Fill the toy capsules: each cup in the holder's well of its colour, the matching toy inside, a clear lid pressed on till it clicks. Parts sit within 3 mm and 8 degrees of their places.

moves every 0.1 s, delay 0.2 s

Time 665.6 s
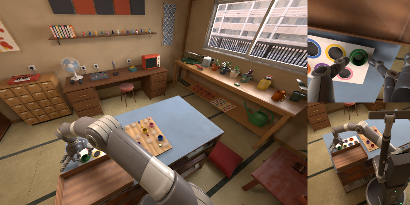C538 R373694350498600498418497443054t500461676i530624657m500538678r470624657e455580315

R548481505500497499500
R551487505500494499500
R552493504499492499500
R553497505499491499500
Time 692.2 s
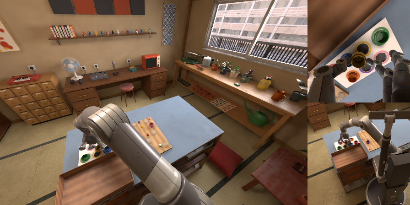C538 R393687361498600501404497526042t500466676i530595676m500531678r470595676e464565312

R497510498
R500506500
R501503500
hold
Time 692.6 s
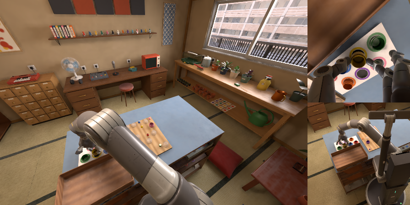C538 R389692359497600501404497526042t500466676i530595676m500531678r470595676e460569311

R500500500
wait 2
R501503500
R501506500
R500510500
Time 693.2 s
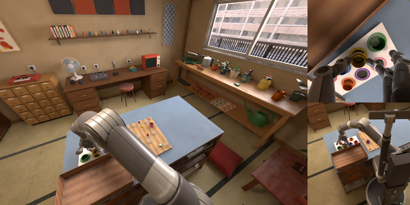C538 R390693359497600501404497526042t500466676i530595676m500531678r470595676e459570311

R500512500
R500510500
R500506500t500505499m500493498
R500503500t500502500m500498500
